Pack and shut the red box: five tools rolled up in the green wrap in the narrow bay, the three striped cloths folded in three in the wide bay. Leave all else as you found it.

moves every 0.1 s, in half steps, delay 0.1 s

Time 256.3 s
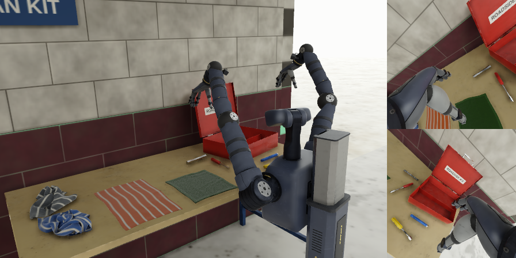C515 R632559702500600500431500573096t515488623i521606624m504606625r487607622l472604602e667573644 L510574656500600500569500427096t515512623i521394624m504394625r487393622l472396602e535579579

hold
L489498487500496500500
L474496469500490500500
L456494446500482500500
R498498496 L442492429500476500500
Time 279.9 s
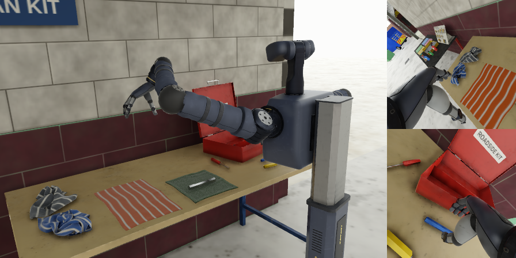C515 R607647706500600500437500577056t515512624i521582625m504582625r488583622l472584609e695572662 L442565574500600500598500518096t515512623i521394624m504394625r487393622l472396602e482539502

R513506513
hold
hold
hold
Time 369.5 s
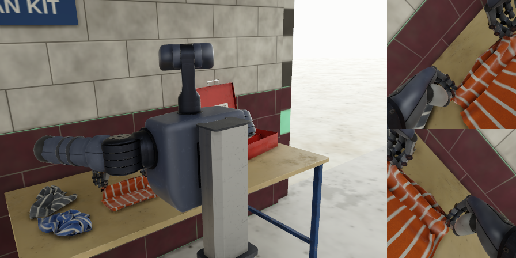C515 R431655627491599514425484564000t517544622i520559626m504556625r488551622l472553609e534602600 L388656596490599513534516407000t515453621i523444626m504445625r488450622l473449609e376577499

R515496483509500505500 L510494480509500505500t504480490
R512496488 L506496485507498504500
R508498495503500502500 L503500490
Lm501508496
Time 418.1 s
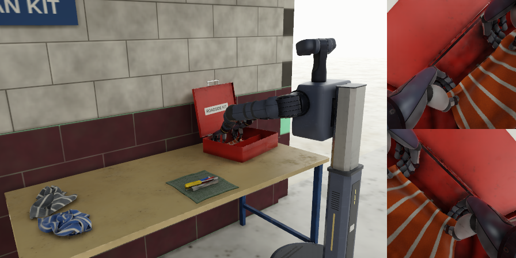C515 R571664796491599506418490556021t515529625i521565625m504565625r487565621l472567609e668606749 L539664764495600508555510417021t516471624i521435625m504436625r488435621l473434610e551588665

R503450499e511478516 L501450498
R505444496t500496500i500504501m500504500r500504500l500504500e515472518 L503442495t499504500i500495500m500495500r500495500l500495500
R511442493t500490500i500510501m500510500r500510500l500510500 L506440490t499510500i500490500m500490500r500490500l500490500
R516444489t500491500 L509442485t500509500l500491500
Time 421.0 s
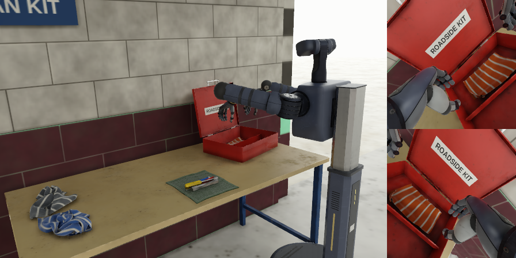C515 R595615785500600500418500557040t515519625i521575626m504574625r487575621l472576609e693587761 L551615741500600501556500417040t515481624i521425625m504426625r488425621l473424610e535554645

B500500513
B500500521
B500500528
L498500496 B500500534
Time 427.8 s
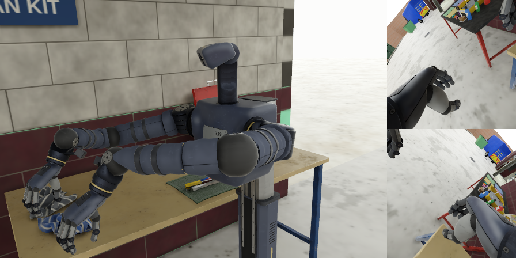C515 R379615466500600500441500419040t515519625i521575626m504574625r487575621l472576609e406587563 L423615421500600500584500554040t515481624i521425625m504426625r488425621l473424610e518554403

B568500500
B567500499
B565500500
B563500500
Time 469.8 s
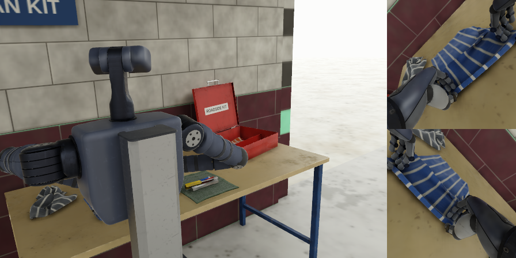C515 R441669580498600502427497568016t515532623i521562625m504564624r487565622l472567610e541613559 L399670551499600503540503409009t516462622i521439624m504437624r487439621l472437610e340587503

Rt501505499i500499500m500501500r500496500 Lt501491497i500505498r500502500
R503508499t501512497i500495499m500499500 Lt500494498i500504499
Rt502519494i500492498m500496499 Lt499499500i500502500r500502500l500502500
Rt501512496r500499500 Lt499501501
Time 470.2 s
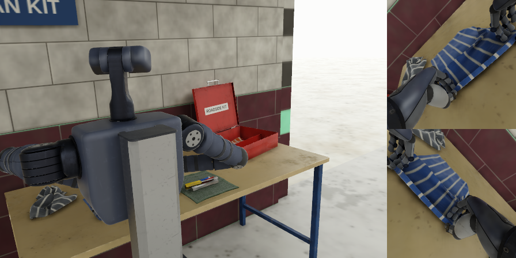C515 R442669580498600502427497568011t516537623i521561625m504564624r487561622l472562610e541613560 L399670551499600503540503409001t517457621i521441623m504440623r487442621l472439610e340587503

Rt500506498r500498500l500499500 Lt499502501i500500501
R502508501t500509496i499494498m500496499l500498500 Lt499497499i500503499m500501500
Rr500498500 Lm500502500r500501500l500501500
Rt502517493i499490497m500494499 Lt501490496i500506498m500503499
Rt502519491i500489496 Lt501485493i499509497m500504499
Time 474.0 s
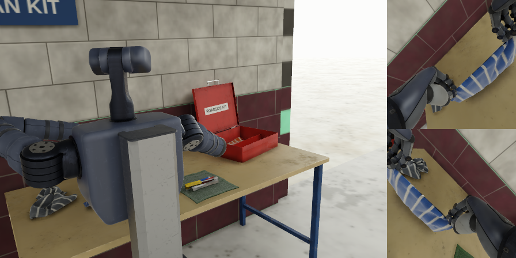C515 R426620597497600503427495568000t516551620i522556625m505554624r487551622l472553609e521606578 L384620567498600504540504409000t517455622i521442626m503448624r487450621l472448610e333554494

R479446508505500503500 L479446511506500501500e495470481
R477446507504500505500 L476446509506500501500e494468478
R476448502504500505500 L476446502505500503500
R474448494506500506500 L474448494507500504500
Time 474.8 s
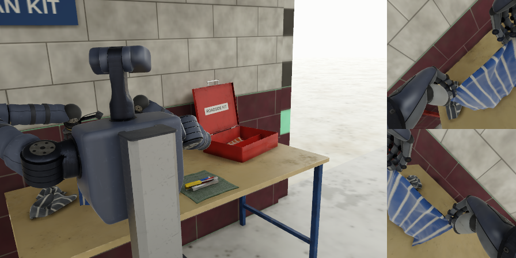C515 R415597597489599511428485568000t516552620i524555625m504554624r487551622l472553609e504600586 L373597567494599514540515410000t517455622i521442626m504448624r488450621l472448610e328544483

R472452481506500506500 L471450483507500504500e491480457
R471452483505500508500 L471450483508500502500e490480454
R471450483505500508500 L472450481507500504500
R471450483506500506500 L472450481507500504500
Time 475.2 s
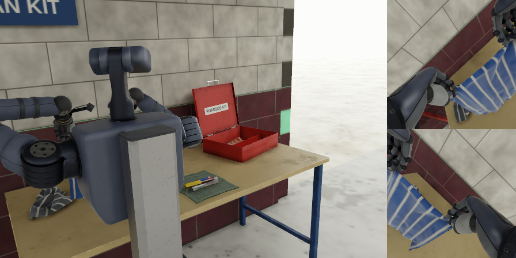C515 R408586593484598515429479567000t516552620i524555625m504554624r487551622l472553609e494596589 L367586563491598519539521411000t517455622i521442626m504448624r488450621l472448610e326540473

R472454484506500506500 L472454484508500502500
R474458485506500506500e470468508 L476458486508500502500
R479466488504500505500e482464508 L481466489505500503500
R487476490502500504500e496468507 L486476492503500502500
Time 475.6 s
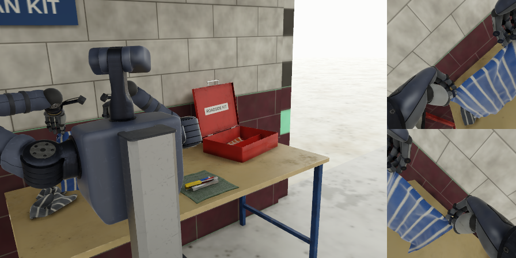C515 R402576590481596519430473566000t516552620i524555625m504554624r487551622l472553609e486589591 L361576560489596525539527412000t517455622i521442626m504448624r488450621l472448610e323539465

R494486494 L493484496
L497492498502500501500
hold
hold
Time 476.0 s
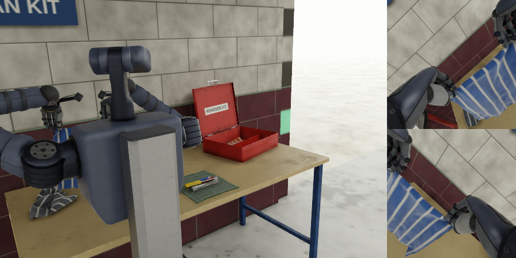C515 R401574589479596520430471566000t516552620i524555625m504554624r487551622l472553609e485585591 L359573559488596526539529412000t517455622i521442626m504448624r488450621l472448610e323538462

hold
hold
hold
hold
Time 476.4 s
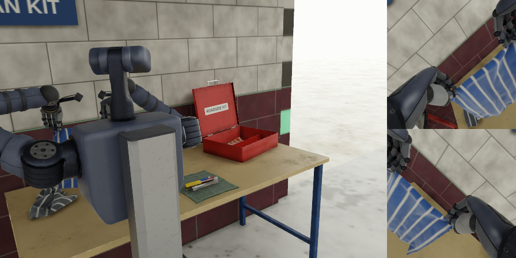C515 R401574589479596520430471566000t516552620i524555625m504554624r487551622l472553609e485585591 L359574559488596526539529412000t517455622i521442626m504448624r488450621l472448610e323539462

hold
hold
hold
hold
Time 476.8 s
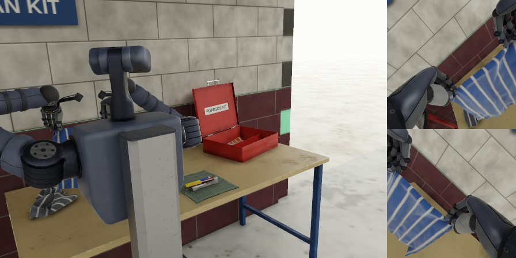C515 R401574589479596520430471566000t516552620i524555625m504554624r487551622l472553609e485585591 L359574559488596526539529412000t517455622i521442626m504448624r488450621l472448610e323539462

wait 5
B500500497
B500500491
B500500483
B500500476
L503500502 B500500469
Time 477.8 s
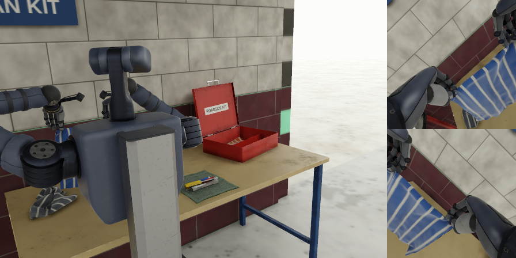C515 R404574590480596520432472567000t516552620i524555625m504554624r487551622l472553609e488585591 L361574561489596526537529411000t517455622i521442626m504448624r488450621l472448610e323539465

B500500463
R502498501 B500500456
L502500501 B500500450
B500500445
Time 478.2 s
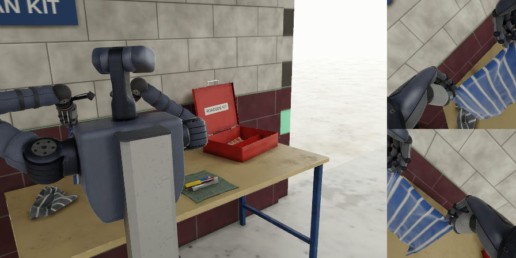C515 R418574595482596522440472574000t516552620i524555625m504554624r487551622l472553609e502585586 L373574571492596527527529408000t517455622i521442626m504448624r488450621l472448610e324539479

R504500500 B500500440
B500500435
B500500430
L503498499 B500500426
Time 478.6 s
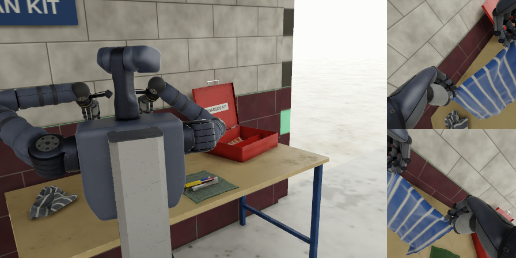C515 R443574599487596525454472584000t516552620i524555625m504554624r487551622l472553609e523585575 L394574584497596528510529405000t517455622i521442626m504448624r488450621l472448610e329538503

B500500423
B500500421
B500500419
R501500498501502498500 B500500417
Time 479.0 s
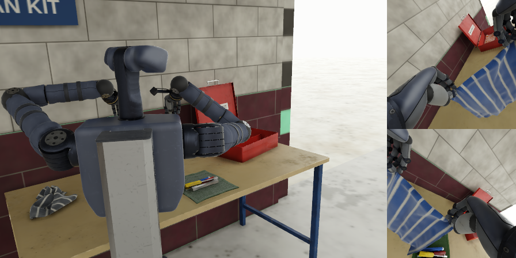C515 R474574598493596528475472592000t516552620i524555625m504554624r487551622l472553609e547585556 L423574595504596528487529405000t517455622i521442626m504448624r488450621l472448610e342538531

B500500416
B500500416
B500500416
B500500418
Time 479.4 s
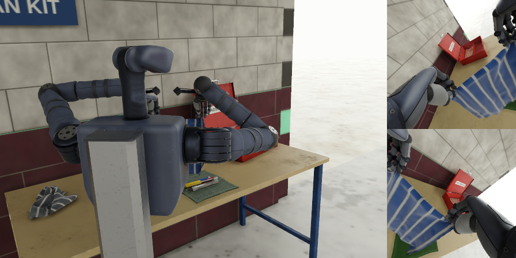C515 R508574589501596529499471596000t516552620i524555625m504554624r487551622l472553609e567585530 L457574598511596526464529411000t517455622i521442626m504448624r488450621l472448610e362538557

B500500420
B500500422
B500500425
B500500429
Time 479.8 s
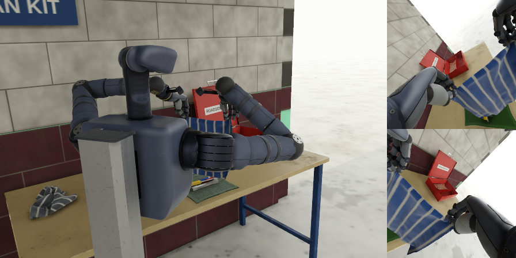C515 R536574572508596528523471593000t516552620i524555625m504554624r487551622l472553609e580585501 L490574593517596523443529423000t517455622i521442626m504448624r488450621l472448610e387538577

L498500499 B500500433
B500500438
R497498501 B500500443
B500500449
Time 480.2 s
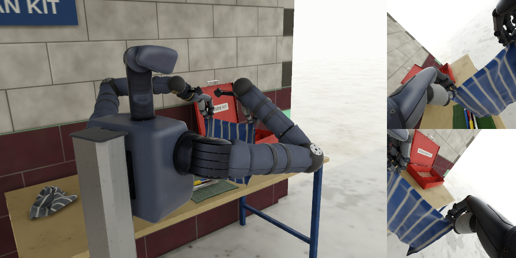C515 R557574553513596526541471586000t516552620i524555625m504554624r487551622l472553609e585585474 L516574583521596519429529436000t517455622i521442626m504448624r488450621l472448610e412538588

B500500455
L497500501 B500500461
R499500502 B500500468
B500500475
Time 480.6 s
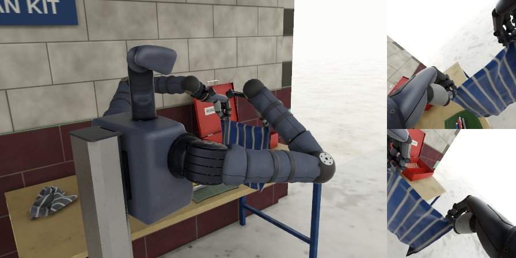C515 R568574537517596523553471580000t515552620i524555625m504554624r487551622l472553609e585584455 L532574573524596516420529447000t517454622i521442626m504448624r488450621l472448610e430538593

B500500482
R496500502500498500500 L496500502 B500500489
hold
hold
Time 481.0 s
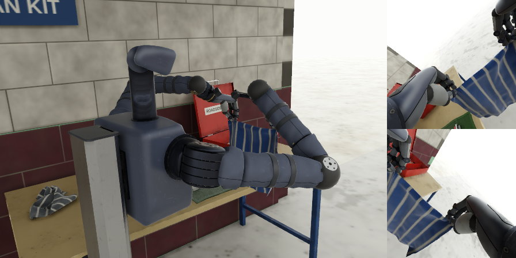C515 R572574531518596523557471577000t515552620i524555625m504554624r487551622l472553609e584585448 L538574569525596515417529452000t517454622i521442626m504448624r488450621l472448610e437539594

B500500500
hold
hold
hold
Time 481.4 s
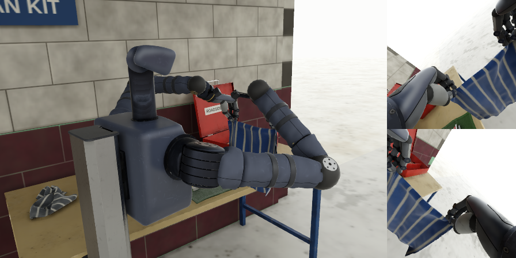C515 R572574531518596522557471577000t515552620i524555625m504554624r487551622l472553609e584585448 L538574569525596515417529452000t517454622i521442626m504448624r488450621l472448610e437539594

B501500500
B504500500
B508500500
B513500500
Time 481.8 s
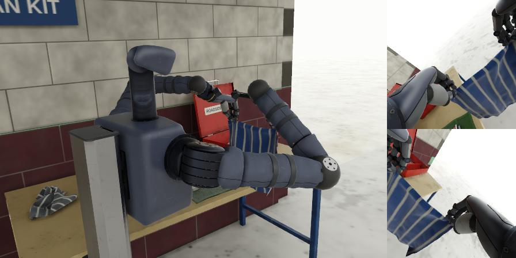C515 R572574531518596523557471577000t515552620i524555625m504554624r487551622l472553609e585585448 L538574569525596515417529452000t517454622i521442626m504448624r488450621l472448610e438539594

B517500500
B522500500
B527500500
B531500500
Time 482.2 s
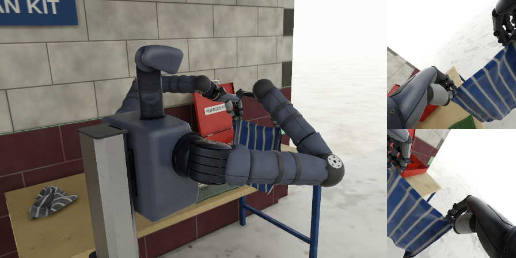C515 R578574536518596523557471577000t515552620i524555625m504554624r487551622l472553609e590585453 L544574574525596515417529452000t517454622i521442626m504448624r488450621l472448610e443539599

B535500500
B539500500
B543500500
B546500500
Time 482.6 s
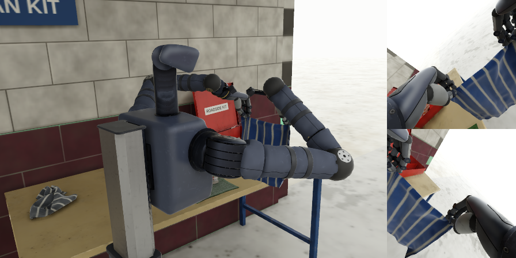C515 R589574545518596523557471577000t515552620i524555625m504554624r487551622l472553609e601585463 L555574584525596515417529452000t517454622i521442626m504448624r488450621l472448610e454539609

B550500500
B553500500
B556500500
B559500500
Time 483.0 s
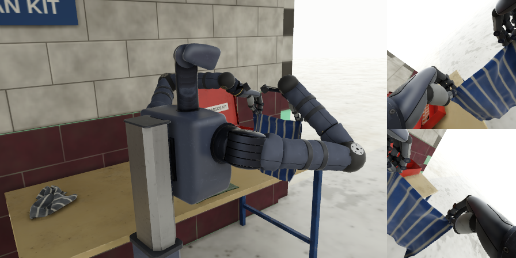C515 R605574560518596523557471577000t515552620i524555625m504554624r487551622l472553609e618585477 L571574598525596515417529452000t517454622i521442626m504448624r488450621l472448610e471539623

B563500500
B565500500
B567500500
B568500500
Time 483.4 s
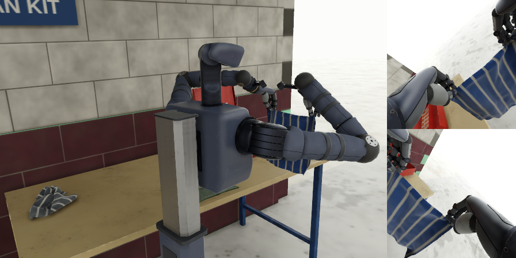C515 R626574578518596523557471577000t515552620i524555625m504554624r487551622l472553609e638585495 L592574616525596515417529452000t517454622i521442626m504448624r488450621l472448610e491539641

B570500500
B572500500
B573500500
B574500500
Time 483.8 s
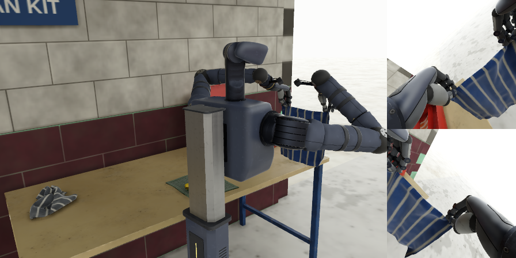C515 R649574598518596523557471577000t515552620i524555625m504554624r487551622l472553609e661585515 L615574636525596515417529452000t517454622i521442626m504448624r488450621l472448610e514539661

B575500500
B575500500
B574500500
B574500500
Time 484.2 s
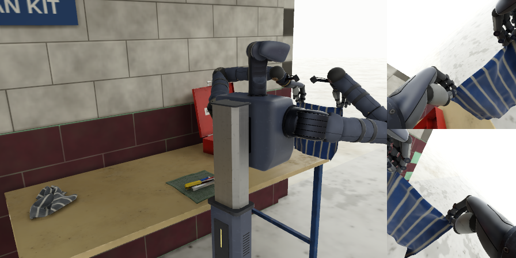C515 R674574619518596522557471577000t515552620i524555625m504554624r487551622l472553609e686585536 L640574657525596515417529452000t517454622i521442626m504448624r488450621l472448610e539539683

B574500500
B573500500
B572500500
B570500500
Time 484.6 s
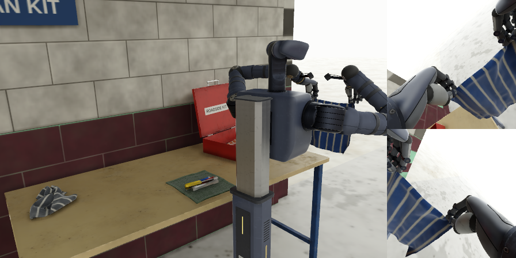C515 R698574641518596522557471577000t515552620i524555625m504554624r487551622l472553609e710585558 L664574679525596515417529452000t517454622i521442626m504448624r488450621l472448610e563539704

B569500500
B567500500
B565500500
B562500500
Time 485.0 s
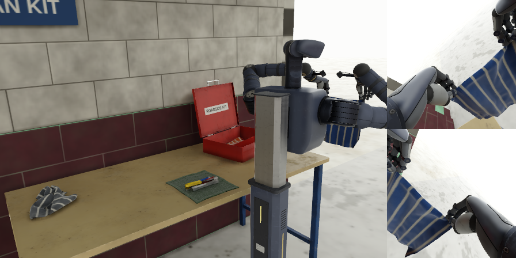C515 R721574661518596522557471577000t515552620i524555625m504554624r487551622l472553609e733585578 L687574699525596515417529452000t517454622i521442626m504448624r488450621l472448610e586539724

B559500500
B556500500
B553500500
B550500500
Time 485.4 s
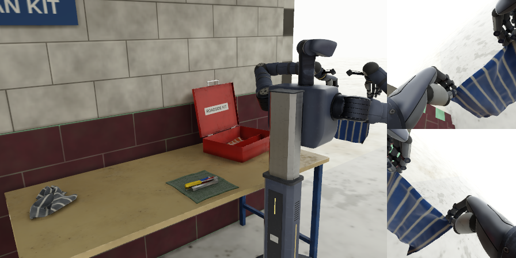C515 R741574678518596522557471577000t515552620i524555625m504554624r487551622l472553609e753585595 L707574716525596515417529452000t517454622i521442626m504448624r488450621l472448610e606539741

B546500500
B543500500
B539500500
B535500500
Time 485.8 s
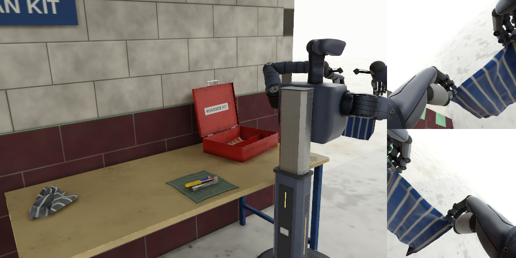C515 R757574691518596522557471577000t515552620i524555625m504554624r487551622l472553609e768585608 L723574730525596514417528452000t517454622i521442626m504448624r488450621l472448610e621539755

B530500500
B526500500
B522500500
B518500499
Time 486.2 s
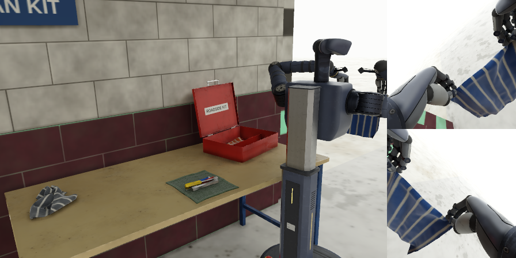C515 R767574700518596522557471577000t515552620i524555625m504554624r487551622l472553609e779585617 L733574739525596514417528452000t517454622i521442626m504448624r488450621l472448610e632539764

B513500499
B508500500
hold
hold
